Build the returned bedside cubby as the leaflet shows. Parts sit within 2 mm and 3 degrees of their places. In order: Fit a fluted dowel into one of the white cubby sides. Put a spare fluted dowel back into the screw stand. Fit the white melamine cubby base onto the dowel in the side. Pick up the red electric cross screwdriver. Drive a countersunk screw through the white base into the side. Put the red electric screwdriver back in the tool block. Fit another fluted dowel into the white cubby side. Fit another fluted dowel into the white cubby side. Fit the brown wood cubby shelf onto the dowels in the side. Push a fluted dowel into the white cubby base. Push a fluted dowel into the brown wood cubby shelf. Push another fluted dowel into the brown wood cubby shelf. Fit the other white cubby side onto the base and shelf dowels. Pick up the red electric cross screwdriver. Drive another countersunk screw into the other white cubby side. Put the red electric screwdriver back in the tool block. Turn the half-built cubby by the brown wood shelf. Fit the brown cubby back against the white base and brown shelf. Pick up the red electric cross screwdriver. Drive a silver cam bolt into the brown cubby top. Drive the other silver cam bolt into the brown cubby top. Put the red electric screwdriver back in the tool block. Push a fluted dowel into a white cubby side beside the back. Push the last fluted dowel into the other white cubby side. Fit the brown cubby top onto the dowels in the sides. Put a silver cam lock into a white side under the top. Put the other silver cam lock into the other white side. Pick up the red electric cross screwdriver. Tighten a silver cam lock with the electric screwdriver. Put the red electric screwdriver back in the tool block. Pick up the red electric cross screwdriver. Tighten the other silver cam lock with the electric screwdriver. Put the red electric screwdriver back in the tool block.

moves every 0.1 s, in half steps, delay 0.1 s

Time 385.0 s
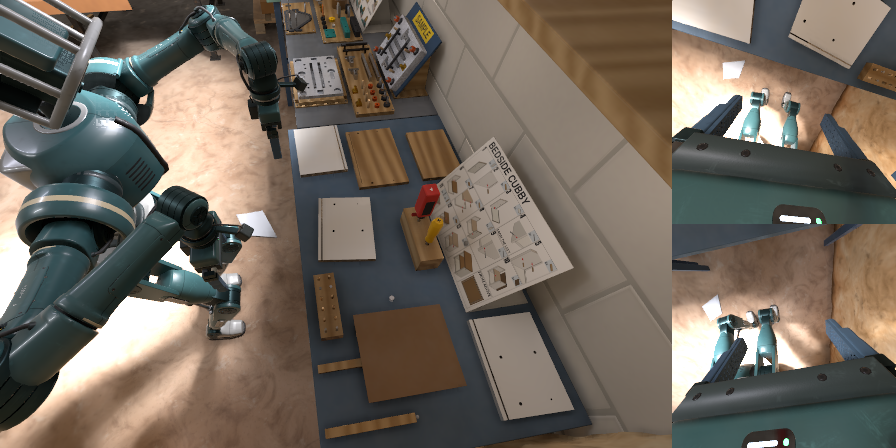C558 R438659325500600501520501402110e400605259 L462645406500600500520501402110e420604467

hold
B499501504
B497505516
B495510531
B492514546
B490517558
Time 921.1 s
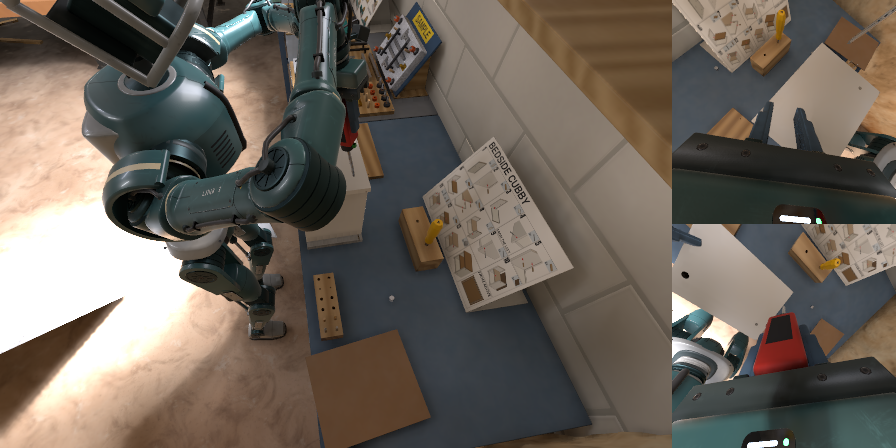C558 R509606376524597494589475462042e491567305 L507635420540577450422500438030e447616509

R579500503491462471500e507510497
R579508503490462470500e508514493
R577520504491464471500e508520488
R576534506492464473500e516538487
R574544507490464476500
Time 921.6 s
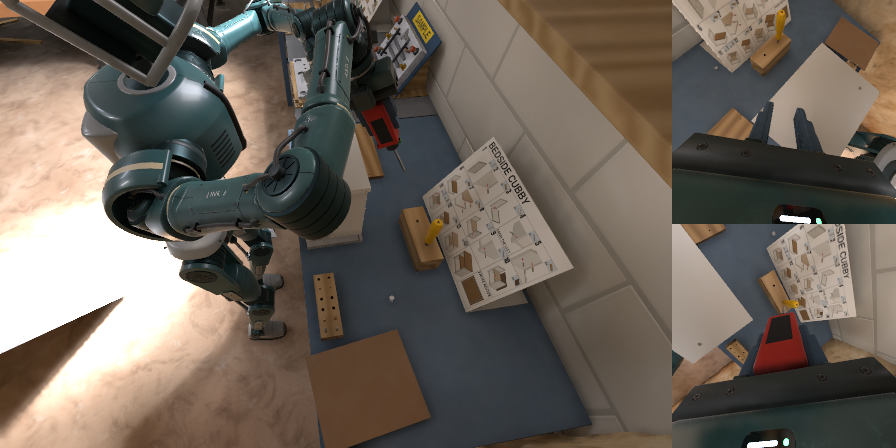C558 R530609377550587499587450496042e494572303 L507635420540577450422500438030e447615509

R568554508491470484500
R561556506494478496500
R554556506494486513500
R547554505495492526500
R543554506495496532500
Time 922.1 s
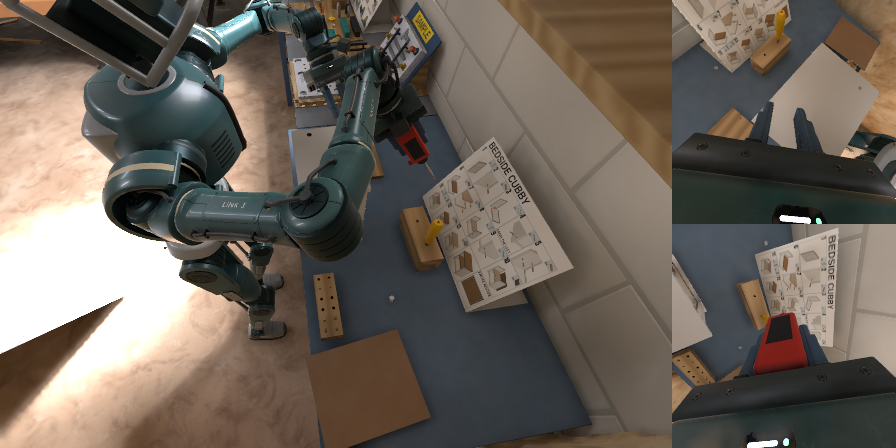C558 R548626379548587505586452518042e499583305 L507635420540577450422500438030e447615509

R541554505496500534500
R539554506494502535500
R539556506494500535500
R539562506495500532500
R538568504496502527500
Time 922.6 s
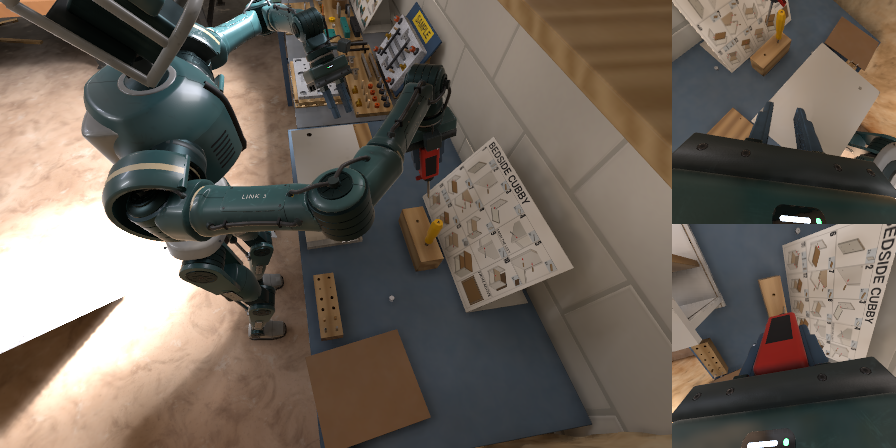C558 R558640381520598501596481520042e505593321 L507635420540577450422500438030e447615509

R534570504496500523500
R527568504497500519500
R519558503496500512500
R511546500499500507500
R506530500
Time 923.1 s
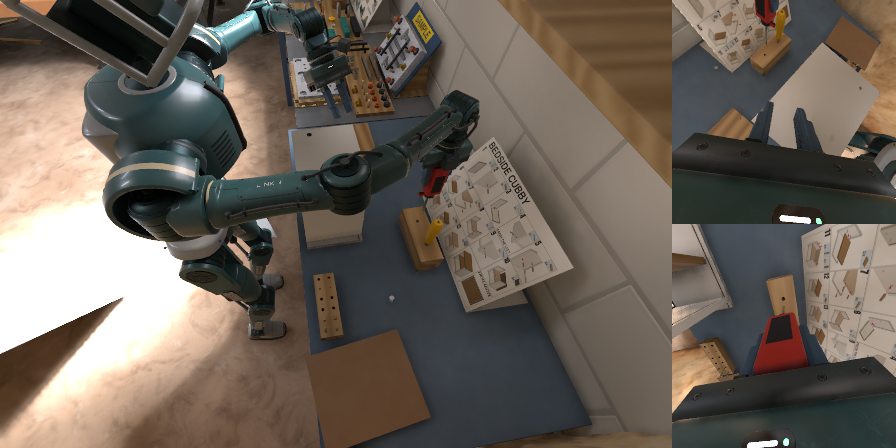C558 R565659382500600498598500521042e506605338 L507635420540577450422500438030e447615509

R502516499
R500504500
hold
R500498500
hold
hold
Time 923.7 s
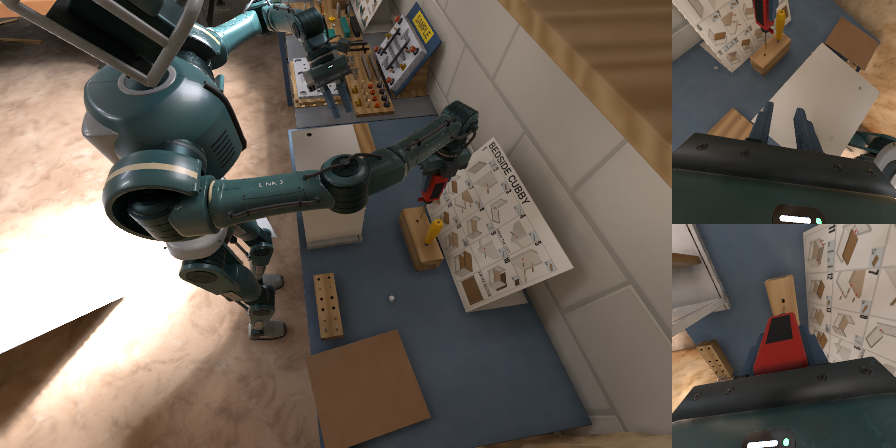C558 R566663382500600498598500521042e506606338 L507635420540577450422500438030e447615509

hold
hold
hold
R496496500
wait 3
R498498501e501492502
R497502503
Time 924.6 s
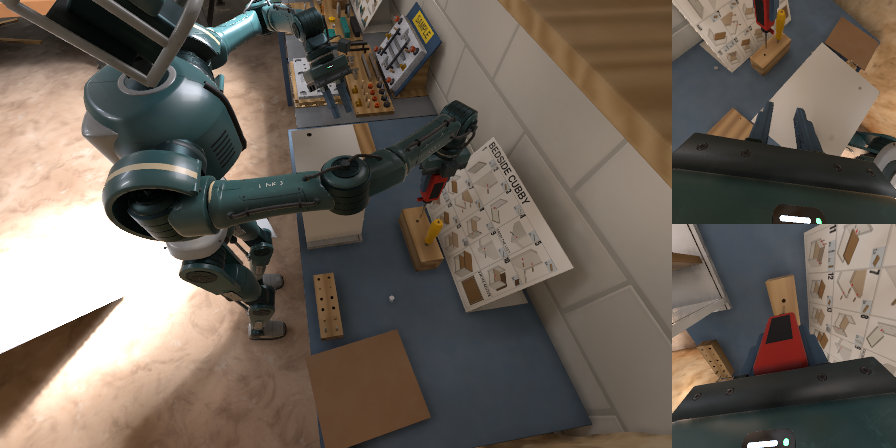C558 R565662382500600498598500521042e506605337 L507635420540577450422500438030e447616509

R496506506
R497514508498502501500
R498520505
R497524503
R498524501
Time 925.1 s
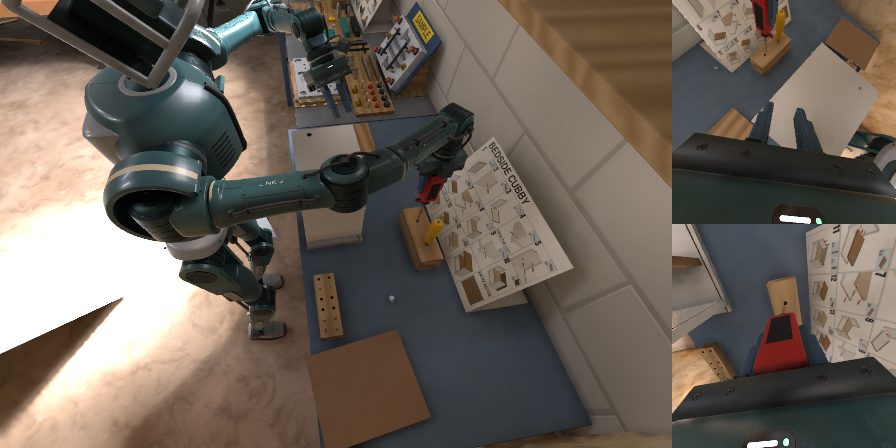C558 R565666384500600497598501520042e506607339 L507635420540577450422500438030e447616509

R499520498
R500508500
R500508500
hold
hold
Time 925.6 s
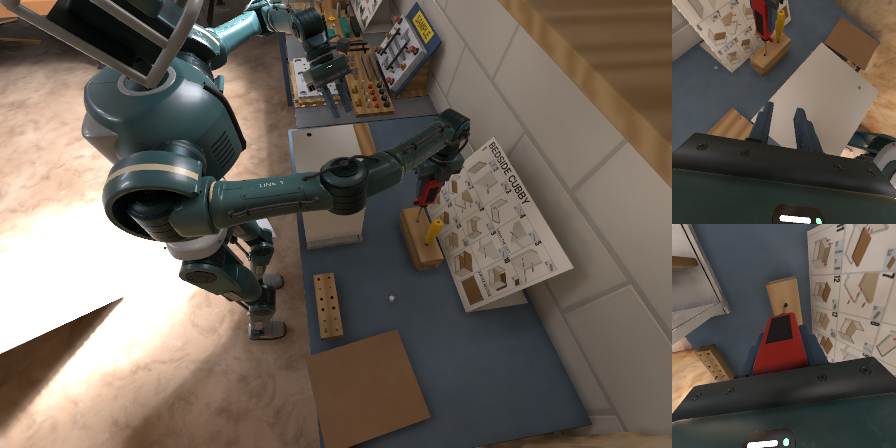C558 R564669383500600497598501520042e506609339 L507635420540577450422500438030e447616509

R500496500
R501482502
R503464501
R500458500
R498472501
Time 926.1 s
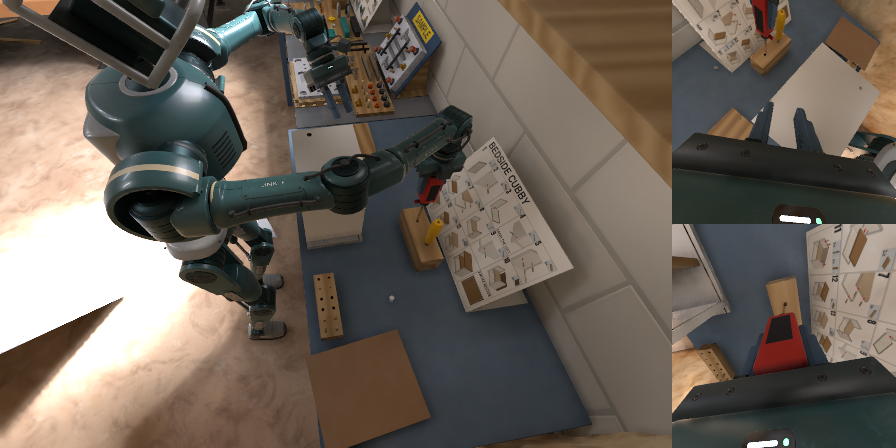C558 R565663384500600497598501520042e506606339 L507635420540577450422500438030e447616509

hold
hold
hold
R500500500
R501502502
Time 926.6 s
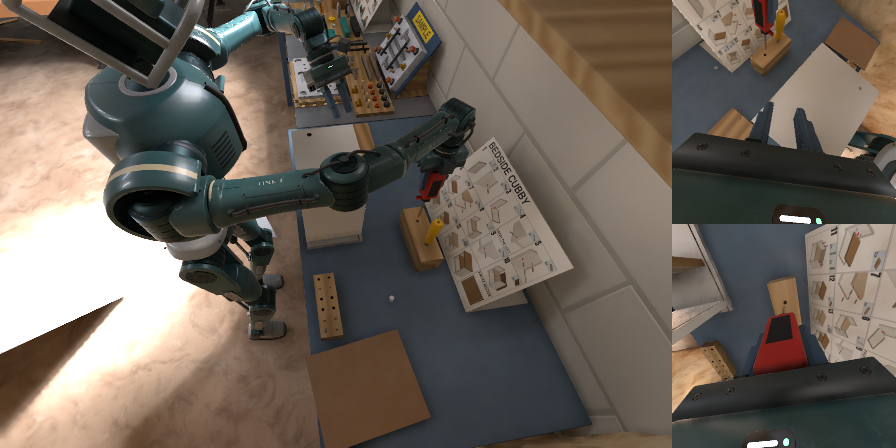C558 R565662384500600497598501520042e506606339 L507635420540577450422500438030e447616509

R503506501
R503510501501500497500
R503514501
R502518499
R500522500500498500500
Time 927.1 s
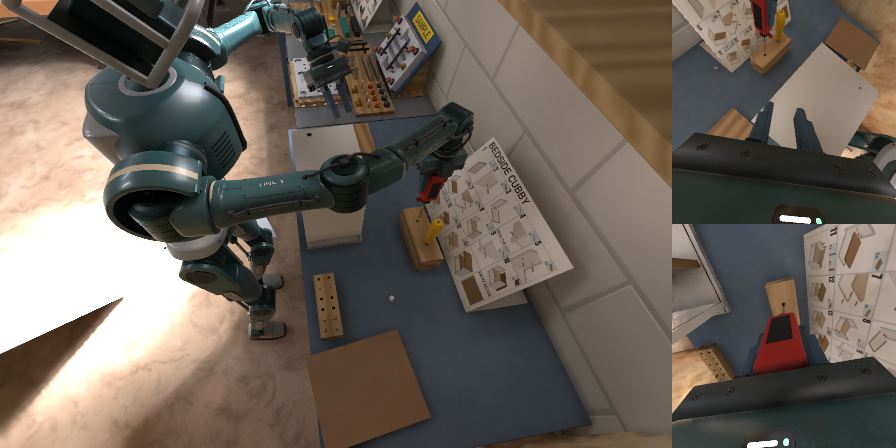C558 R565666384501600498598500520042e506608339 L507635420540577450422500438030e447616509

R500522500
R500516500
R500508500
hold
hold
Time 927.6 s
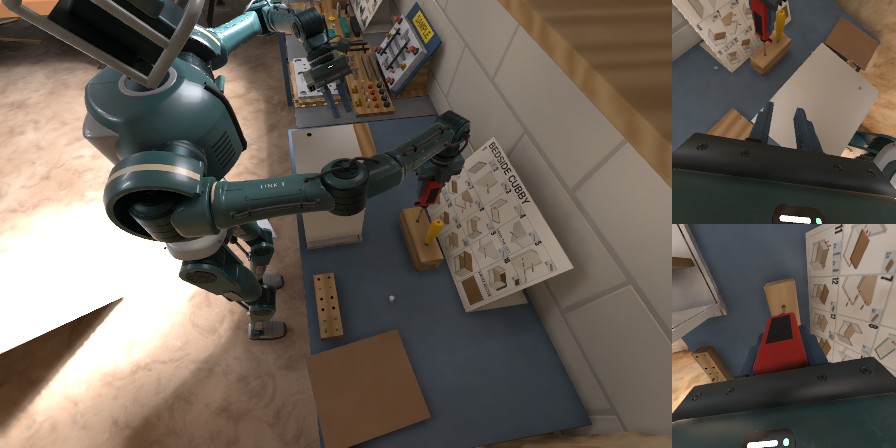C558 R565670384501600498598500520042e506610339 L507635420540577450422500438030e447616509

hold
R498506501
R498516501
R500532500
R502544499e498518512
R500548500e498520512
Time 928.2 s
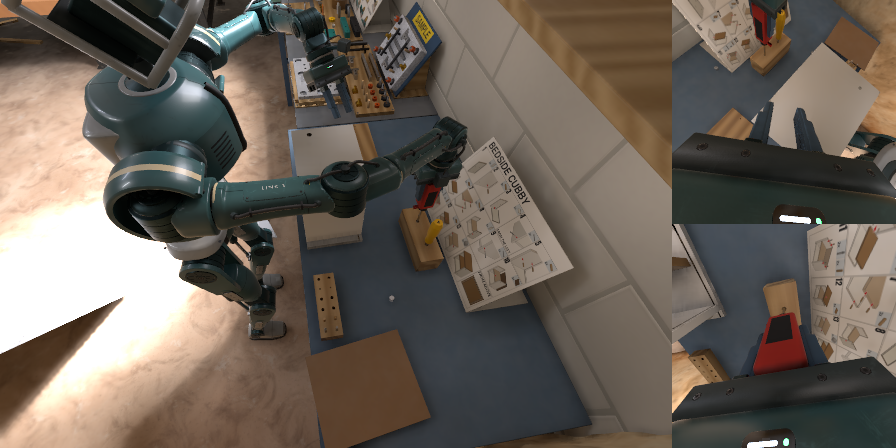C558 R565678384500600498598500520042e505613340 L507635420540577450422500438030e447615509

R498542501e497520508
R498528501e498516505
R500514500500500500528e498508505
hold
R500502500
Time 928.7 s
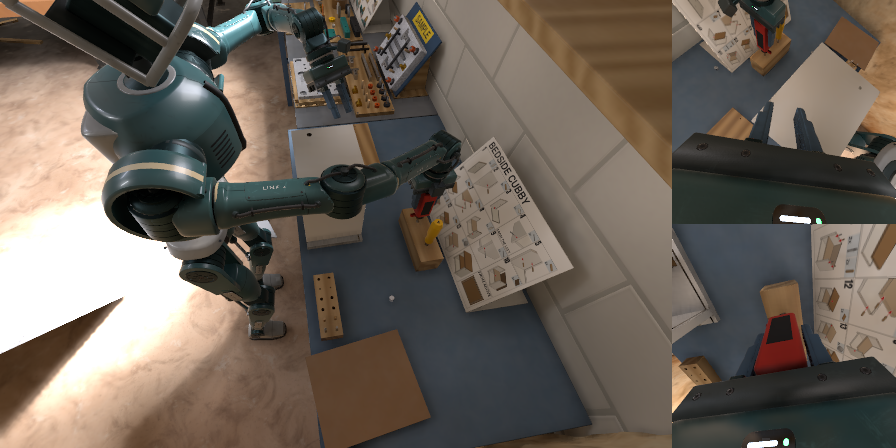C558 R565684384501600498598500520062e505616342 L507635420540577450422500438030e446615509

hold
hold
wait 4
R500492500
R500480500
R500454500
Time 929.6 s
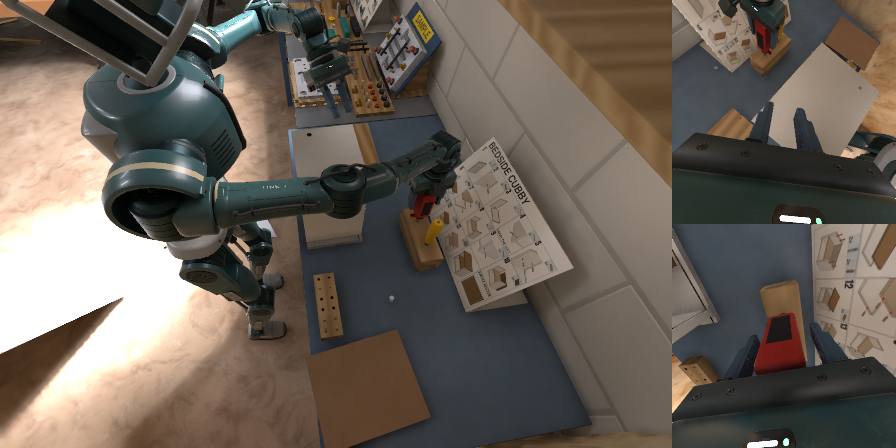C558 R565683384501600498598500520070e505615342 L507635420540577450422500438030e446615509

R498428501
R499412503
R499412503
R501424502
R499440503
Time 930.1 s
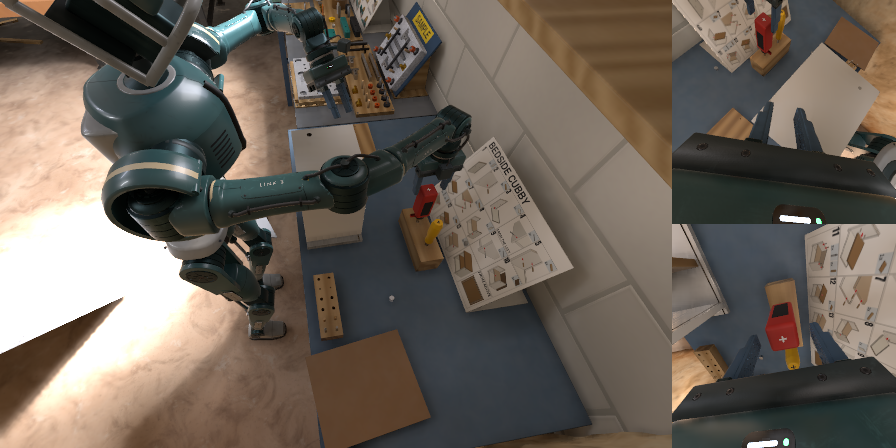C558 R565663384501600498598500521070e506605339 L507635420540577450422500438030e446615509

R498464501
R500486500
hold
hold
hold
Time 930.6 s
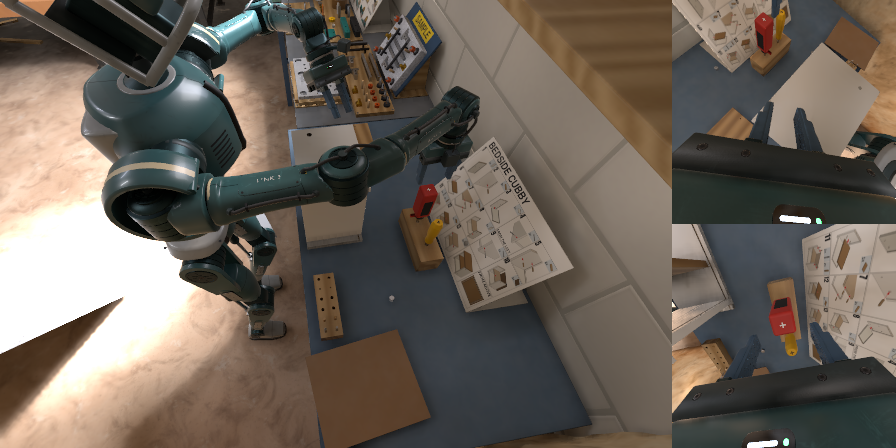C558 R565656385501600498598500521070e505603340 L507635420540577450422500438030e446615509

hold
B498498500
B494494500
B490488500
B486483500
B483479500
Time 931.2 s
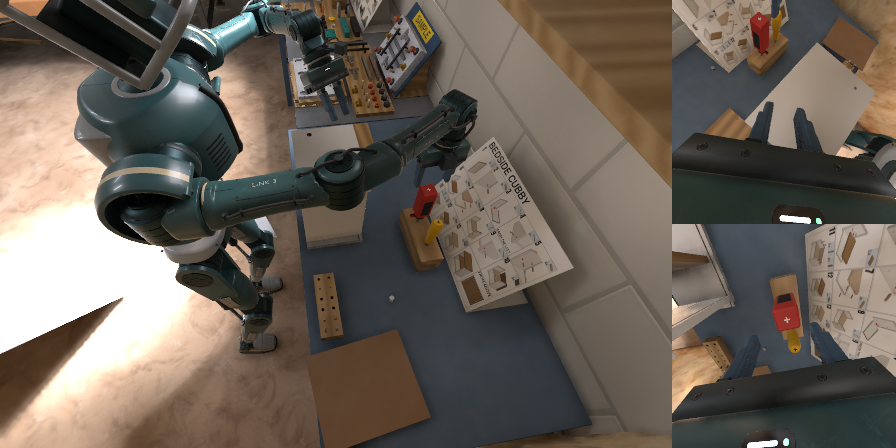C558 R561656378501600497598500521070e502603335 L503635414540577450422500438030e443615504

B479476500
B476472500
B473469500
B472466500
B470464500
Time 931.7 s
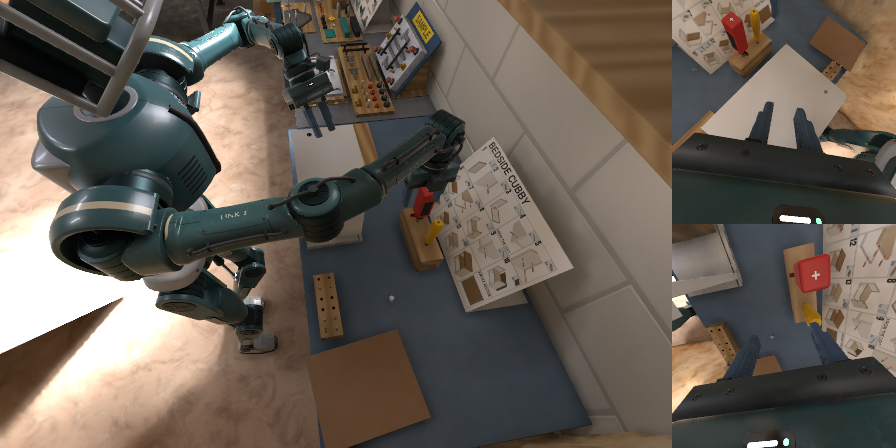C558 R551656362501600498598500521070e491603317 L493635398540577450422500438030e433615486

B469464500
B468463499
B469463499
B469463500
B471465500
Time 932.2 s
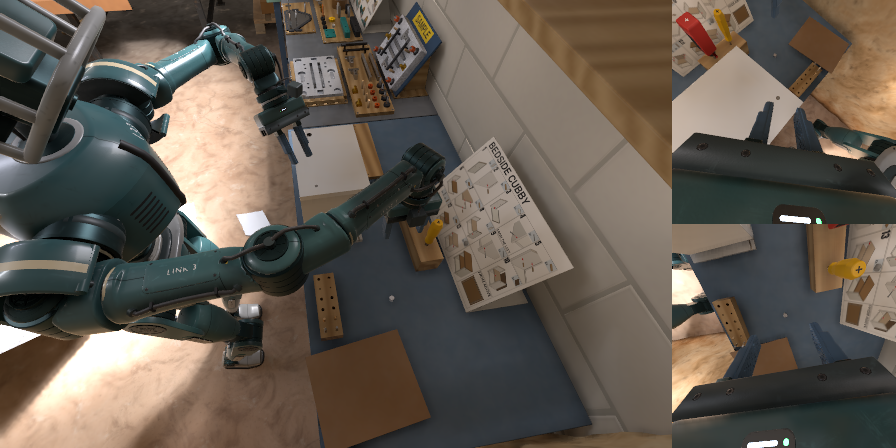C558 R537656339501600498598500520070e478603295 L480635375540577450422500438030e419615464

B472467500
B474470500
B476473500
B480476500
B483479500
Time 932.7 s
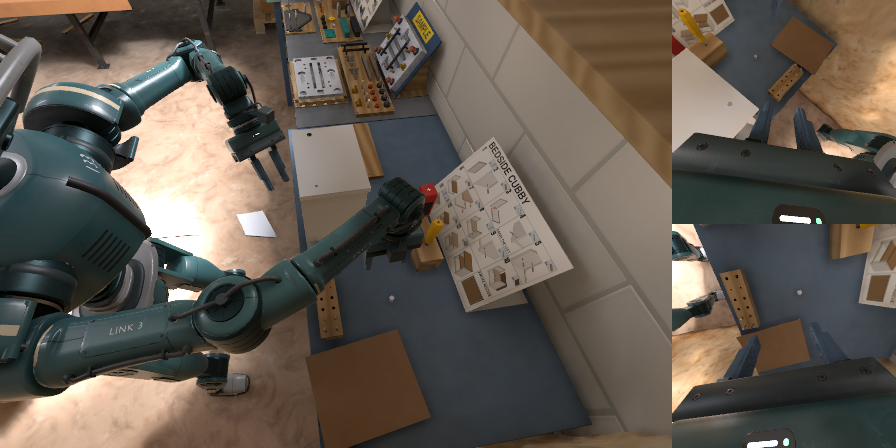C558 R526656321501600498598500521070e466603277 L468635357540577450422500438030e408615446

B487484500
B490489500
B495494500
hold
hold
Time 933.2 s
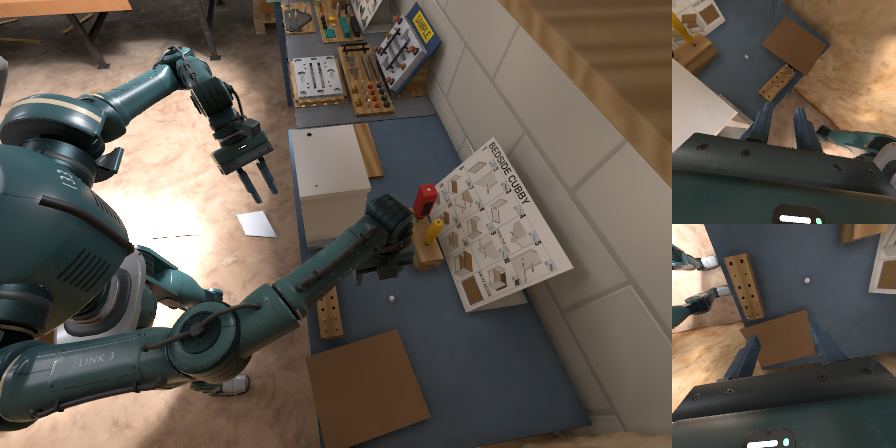C558 R523656316501600498598500521070e463603271 L465635351540577450422500438030e404615440

hold
hold
hold
hold
hold
L499502503504502499510
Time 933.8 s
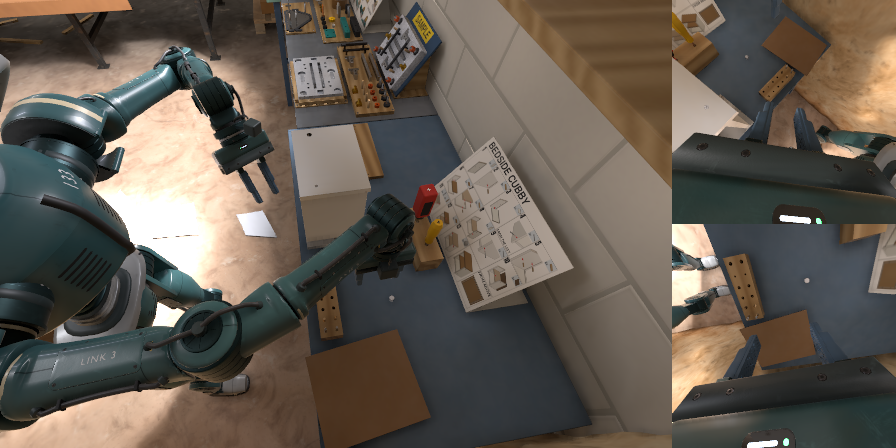C558 R523656316501600498598500520070e463603271 L465635352540577450422500438030e404615440

L498506505507504497500
L499516513517508493500
L498526522528512489500
L495536530539516484500
L494542535546520482500
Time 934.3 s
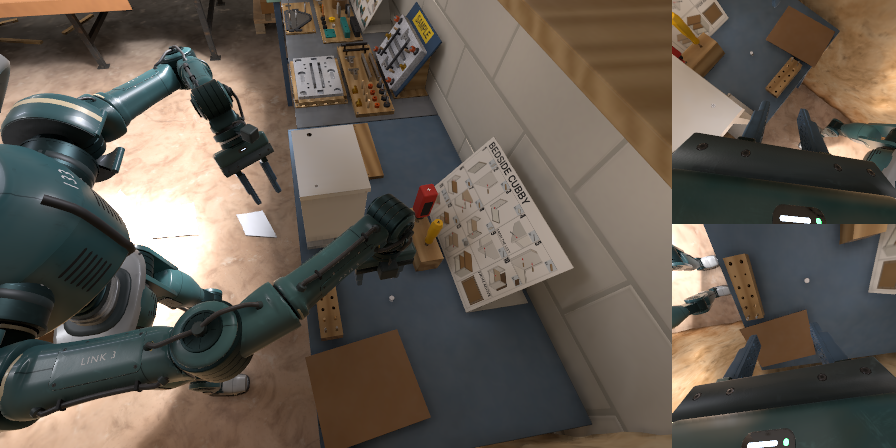C558 R523656316501600498598500520070e463603271 L465639355542581459418515445040e405615440

L494544539549522483500
L494544539551522482500
L495544541550520480500
L496542538550520480500
L496540538551522482500
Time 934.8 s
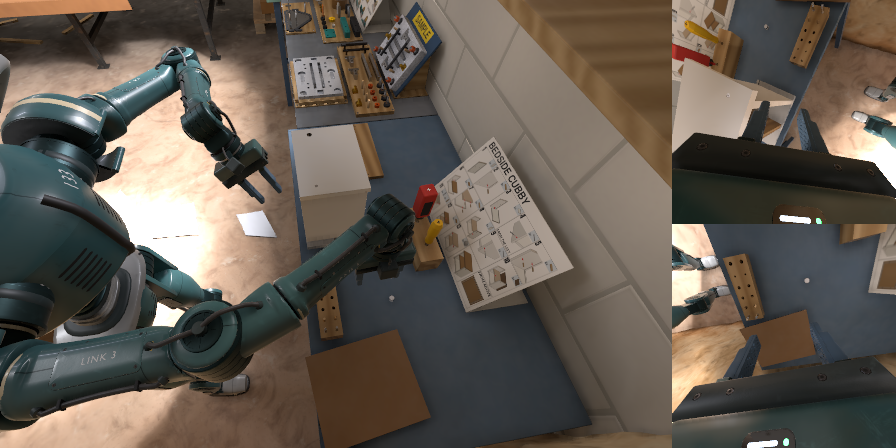C558 R523656316501600498598500521070e463603271 L463653367553584493416551481040e405616440

L496540538551522482500
L496540538551522482500
L496538538550522480500e497512497
L498536538550522480500e497512497
L499536535550520480500
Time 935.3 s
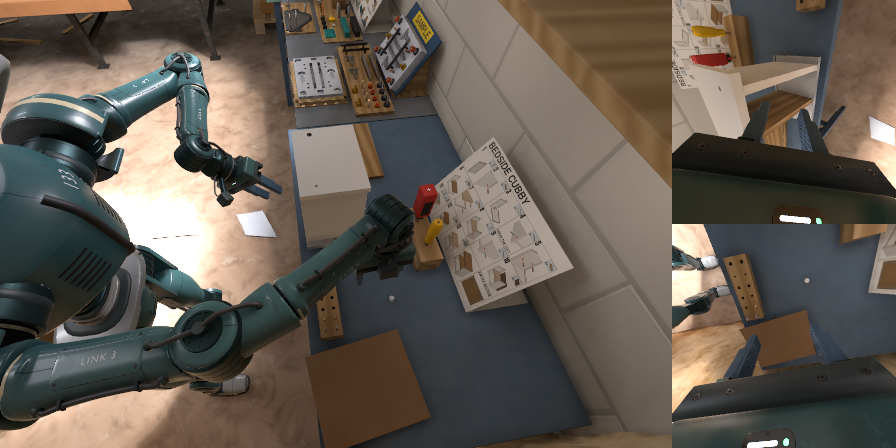C558 R523656316501600498598500521070e463603271 L462662376567573515426564522040e404619440

L499538535550520480500
L496534534550522480500
L494534535551522482500
L495534532551522482500
L497534531550522480500
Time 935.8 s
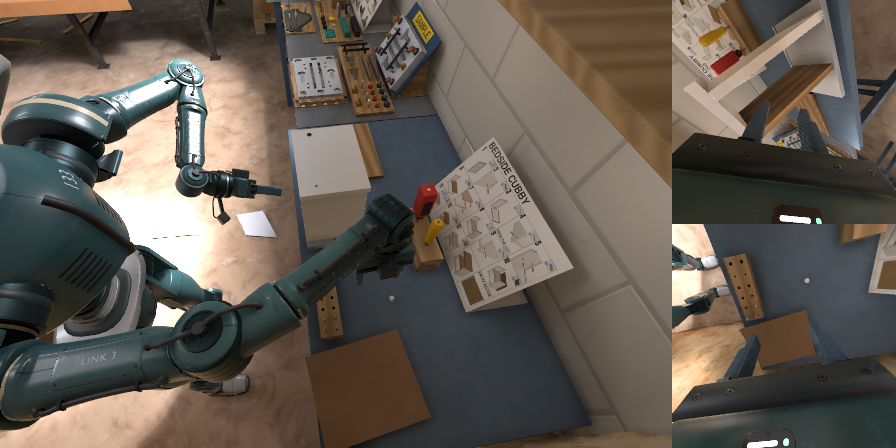C558 R523656316501600498598500520070e463603271 L461673386584545530448552568040e400626440

L497532531550522480500
L497532529550522480500
L496534527548522481500e475522503
L498534527548522481500e467526504
L500530526546520482500e473522502
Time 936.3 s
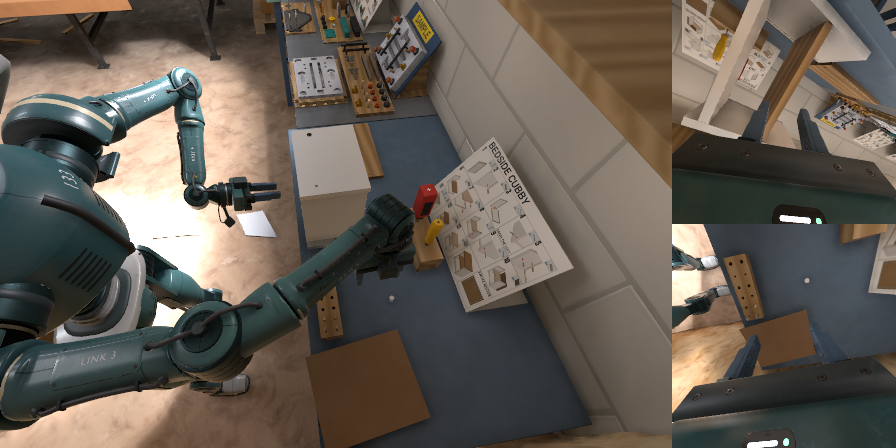C558 R523656316501600498598500520070e463603271 L460682393595518526470524592040e394632441

L507526523539518484500e483516500
L517520517530514488500e489512500
L527512513517508493500e497506499
L530504510507504497500
L524502506
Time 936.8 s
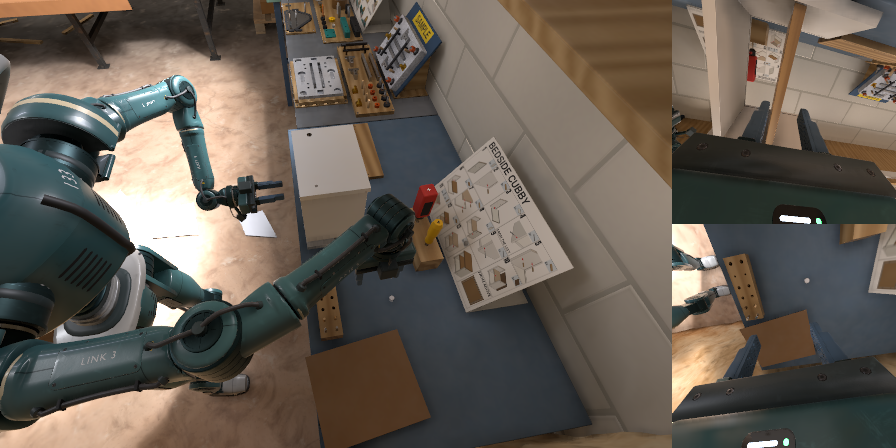C558 R523656316501600498598500521070e463603271 L465687398599501517483500599040e392634440

L514500503
hold
hold
L500500500
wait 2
L504500499
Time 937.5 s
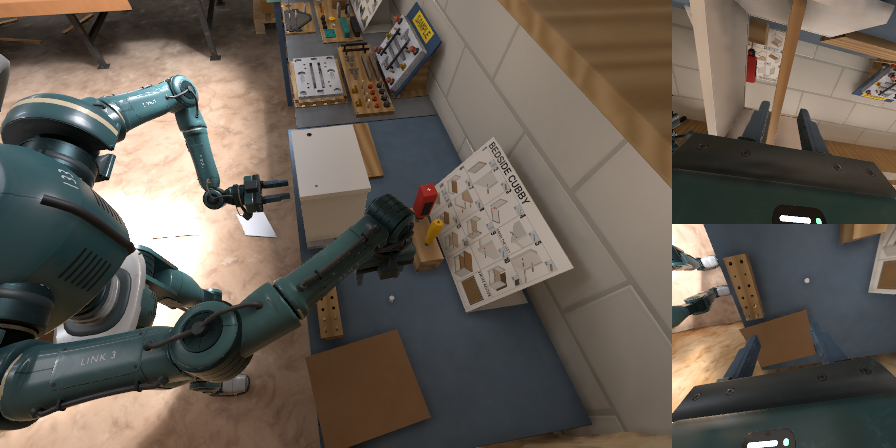C558 R523656316501600498598500520070e463603271 L466687399599501516484500599040e393634440

L507500497
L516500498499502498500
L527500498
L538498498497502499500
L545498499
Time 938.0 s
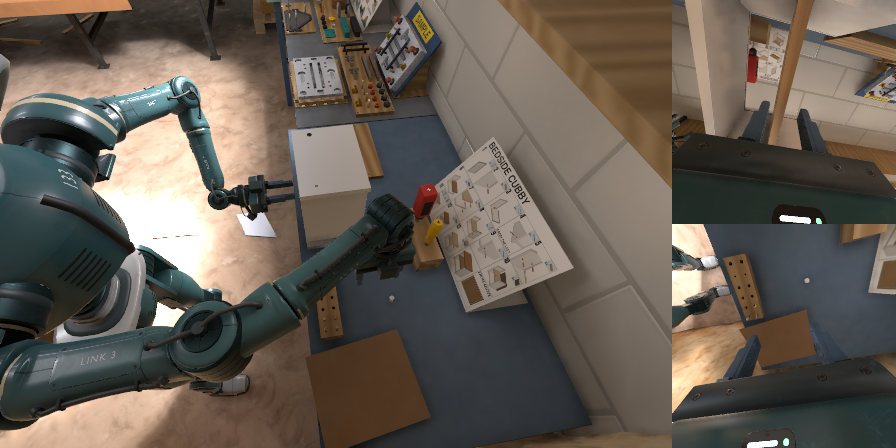C558 R523656316501600498598500520070e463603271 L472687398599500515485501599040e395635439

L551500503
L554500506
L558500509
L558500509e530496488
L555498508
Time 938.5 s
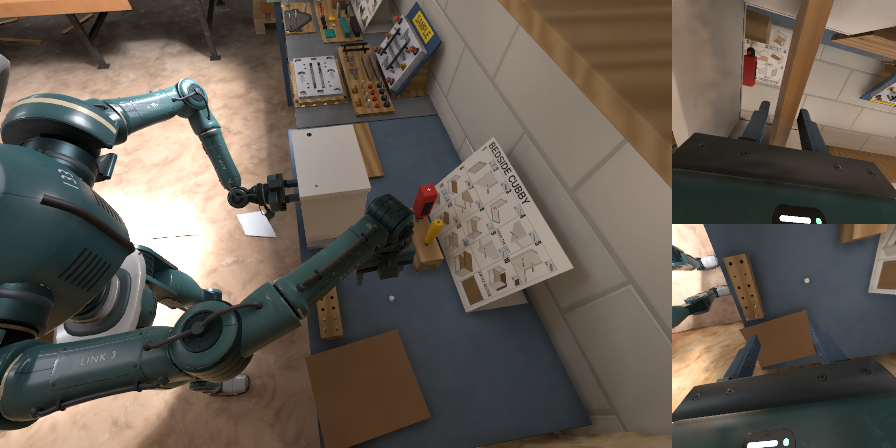C558 R523656316501600498598500521070e463603271 L487687400599500515485501599040e402635436

L550498508
L536500505
L520500503
L509500501
L503500501
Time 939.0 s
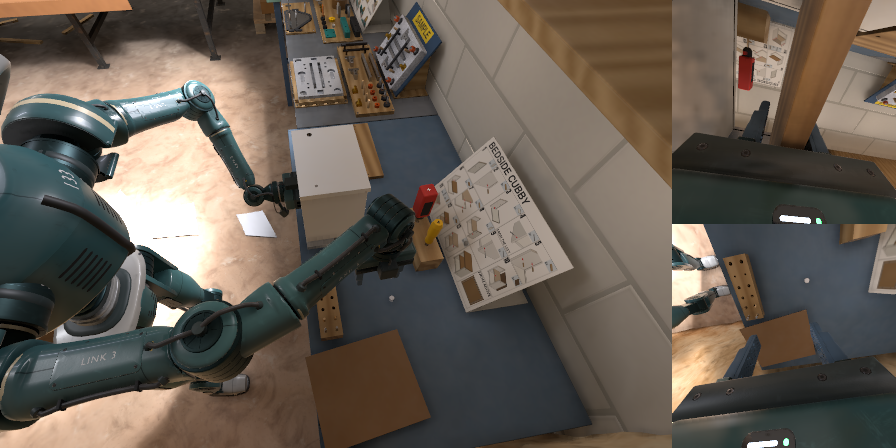C558 R523656316501600498598500520070e463603271 L496687401599500515485501599040e406635434

hold
L500500500499500498460
hold
L500502500500500500500
hold
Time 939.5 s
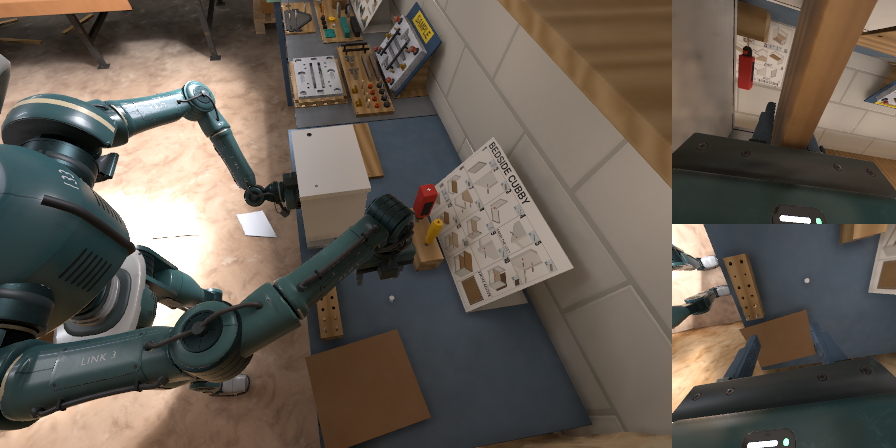C558 R523656316501600498598500521070e463603271 L496687401599500515485501599016e406635434

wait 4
L499500498
L499496498
L499490498
L499478498
L499462498
